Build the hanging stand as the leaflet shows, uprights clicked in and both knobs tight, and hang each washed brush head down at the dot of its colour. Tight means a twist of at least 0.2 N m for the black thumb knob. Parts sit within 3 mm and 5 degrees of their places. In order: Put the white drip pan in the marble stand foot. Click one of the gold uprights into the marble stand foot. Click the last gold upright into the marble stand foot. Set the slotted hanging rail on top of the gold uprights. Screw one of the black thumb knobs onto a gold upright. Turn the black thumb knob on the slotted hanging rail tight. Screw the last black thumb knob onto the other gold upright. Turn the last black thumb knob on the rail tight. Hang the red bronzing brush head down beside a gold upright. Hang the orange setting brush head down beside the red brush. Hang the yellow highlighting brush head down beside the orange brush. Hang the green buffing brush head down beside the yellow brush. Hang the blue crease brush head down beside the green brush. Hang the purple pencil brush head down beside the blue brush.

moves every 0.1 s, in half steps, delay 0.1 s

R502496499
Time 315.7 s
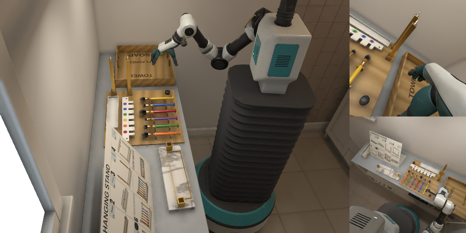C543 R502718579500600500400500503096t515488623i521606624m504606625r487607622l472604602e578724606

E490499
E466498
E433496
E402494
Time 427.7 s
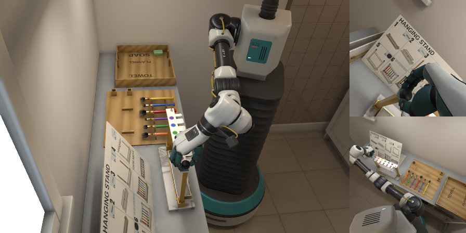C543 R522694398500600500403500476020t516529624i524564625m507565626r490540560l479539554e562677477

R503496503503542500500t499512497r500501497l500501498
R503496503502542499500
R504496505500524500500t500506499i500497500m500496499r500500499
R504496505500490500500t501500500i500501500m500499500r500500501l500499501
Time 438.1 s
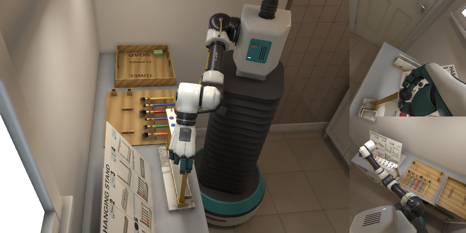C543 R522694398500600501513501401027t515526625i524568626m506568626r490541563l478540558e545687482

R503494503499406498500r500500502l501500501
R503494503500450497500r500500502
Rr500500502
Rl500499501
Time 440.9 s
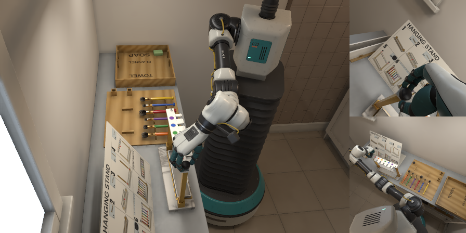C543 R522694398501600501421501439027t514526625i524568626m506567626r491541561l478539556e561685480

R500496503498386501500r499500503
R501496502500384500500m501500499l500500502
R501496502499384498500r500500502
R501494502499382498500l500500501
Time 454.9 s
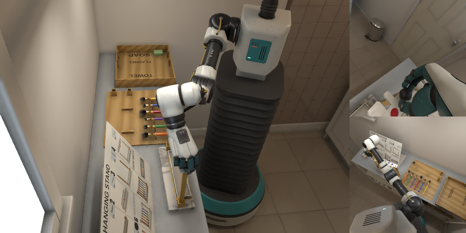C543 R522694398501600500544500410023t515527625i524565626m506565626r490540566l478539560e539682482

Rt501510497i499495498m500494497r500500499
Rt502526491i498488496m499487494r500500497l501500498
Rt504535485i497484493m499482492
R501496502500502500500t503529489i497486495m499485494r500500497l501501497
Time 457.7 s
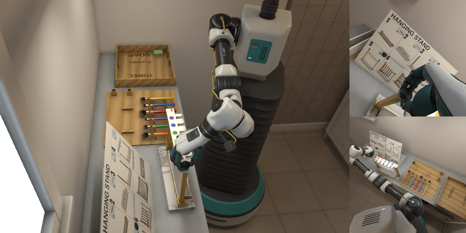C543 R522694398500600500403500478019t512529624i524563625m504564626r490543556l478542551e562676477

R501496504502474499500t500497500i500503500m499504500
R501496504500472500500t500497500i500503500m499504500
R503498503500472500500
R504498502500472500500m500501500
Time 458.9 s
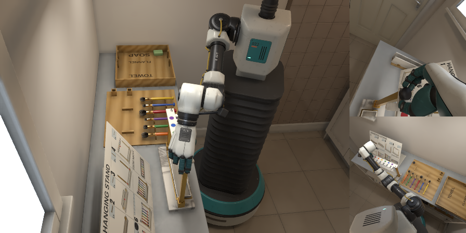C543 R522695398499600501502501400027t515526625i524568625m506568626r490540564l479538557e547689482

R503494503500408497500r500500502
R503494503499442498500l500500502
R503496503499480498500
R504496502
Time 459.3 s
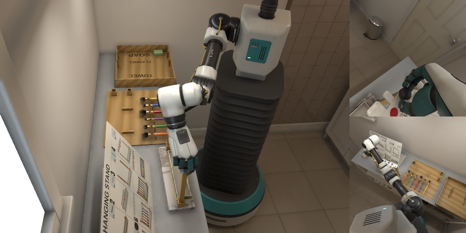C543 R522695398500600500544501410027t515526625i524568625m506568626r490540566l478538559e539682482

hold
Rt500506500i500495500m500494500
hold
Rt500502500i500495500m500494500
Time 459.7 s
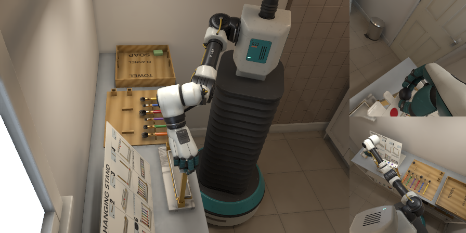C543 R522694398500600500544500410023t514528625i524565626m506565626r490540566l478539560e539682482

Rt501510497i499496499m500496498r500500499
Rt503526490i498489496m499489494r500500497l501501498
Rt505540482i497482493m499482491
R503496503500502500500t506541480i497480492m499480490r500500497l501501497
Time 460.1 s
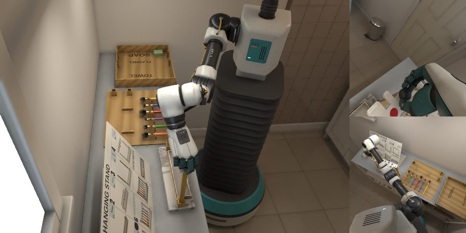C543 R522695398500600500544500410019t514530624i524565625m506564625r490541564l479539558e539682482

R504494502500508500500t506540480i497479492r500500497
R506494500500518500500r500500497l501500498
R507494502500536500500t505533486i497482494m499484493r500500497l500500498
R507494502500552500500t506531487i497484494m499485493r500500497l500500498
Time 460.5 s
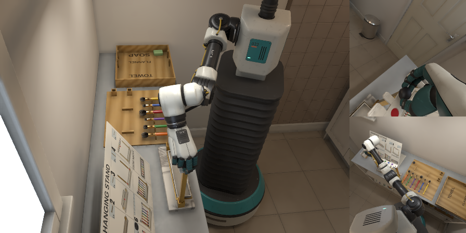C543 R522695398500600501530500405018t512531624i524564625m506564625r490540561l479540555e542685482

R506494500500558500500t509535484i497482493m499483492l500500498
R503494500500558500500t512538482i497481493m499481491r500501497l500501498
R503494500500560500500t514540481i497481493m499480490l500501498
R503494500501558502500t516539481l500501498
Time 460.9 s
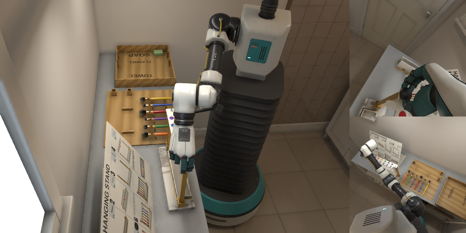C543 R522695398502600500487501401017t507531623i525562625m504564625r490541557l479541553e550690483

R503494500500544503500t517540480i496482492r499501499
R501494502500528503500
R501494502500522500500
R501496502500494500500t518539480i495481492r500501499l500501499
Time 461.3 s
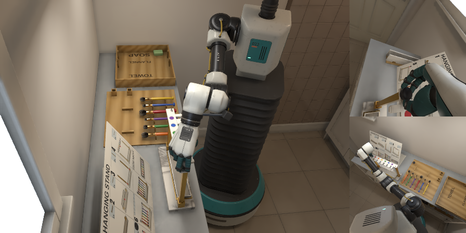C543 R522695398501600500463501407015t507532623i525562625m503563625r490542557l478541551e554690482

hold
hold
Rt518539480r500501500
hold
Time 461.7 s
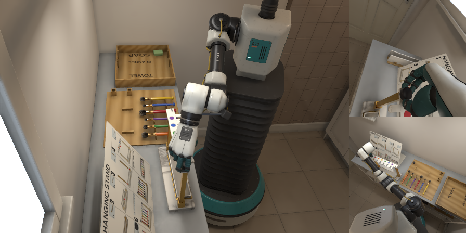C543 R522695399501600500470500405016t508532623i524563625m502563625r490543556l478542551e553690482

R503496500500508500500
R503496500500520500500t519540479i496479491
R503496500500526500500
hold
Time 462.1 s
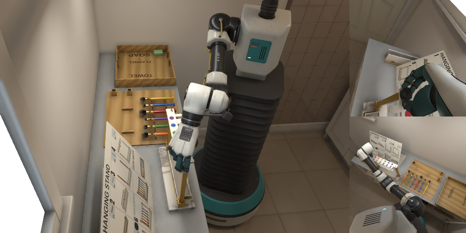C543 R522695398501600500460501408016t509531624i523563625m502562625r490543556l478542551e555690482

hold
R503496503500490500500t517535484i498481493m503484493
R503496503500476500500t508516496i499492498m501493498
R503494500500474500500t499499500i499500500m499500500
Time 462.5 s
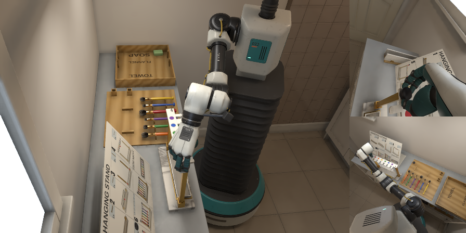C543 R522695399501600500467500406018t511531624i524564625m504563625r490543556l478542551e553690482

R506494500500480500500t498498500i499502500m499503500
R504494502498490501500t498496499i499504499m499505499
Rt502493500i500507500m501508500r500498503l500499503
R503496503500500500500t505494500m502506500r500499503
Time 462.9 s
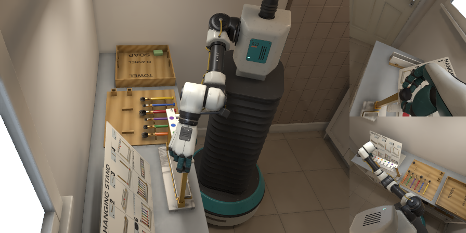C543 R522694398501600499476500403028t509526624i523569625m502568625r490543557l478542551e552690482

Rt505497500i501501500m503502500r500498506l501498506
R501494502t504500500m503499500l500499503
R501486502t502501500l501498503
R500474506t501499500i500501500m501502500r500500502l501499503
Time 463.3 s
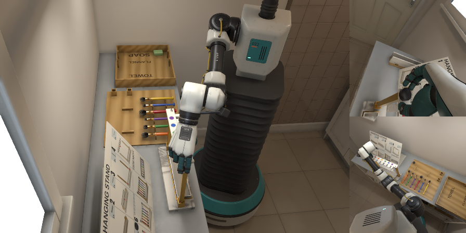C543 R522693398501600500476500403032t514523624i524570625m506570625r490541562l478540556e552689482

R489464518497504505500r500500502
R474460535492508509500r500500502
R459474556488514510500r500500502l500500501
R444486574483520511500
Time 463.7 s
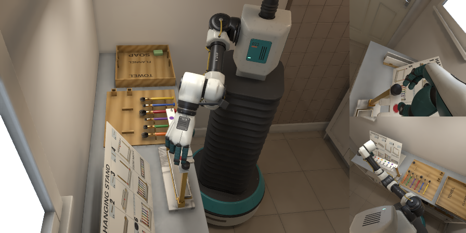C543 R516687405496600494470493405035t515522624i524571625m506572625r490541565l479539559e550693484

R439500586482524513500
R439508589483526511500
R440518593485526510500
R440524593487528506500
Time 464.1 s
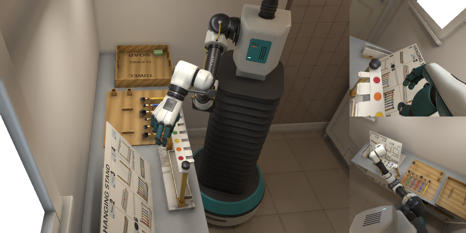C543 R502689424485597483454478414035t515522624i524571625m506572625r490541565l479539559e544708496

R441532592490528501500
R445538586493526498500
R445544581498526494500
R443548575501526492500
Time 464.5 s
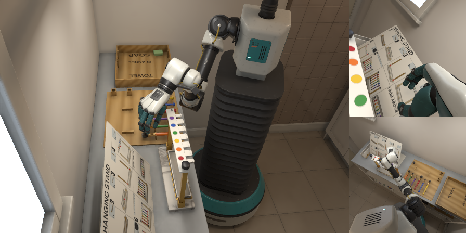C543 R489698443483596480438474426035t515522624i524571625m506572625r490541565l479539559e531720515

R442554570504526492500
R442558568507526489500
R440560562507524486500
R437562559510524487500
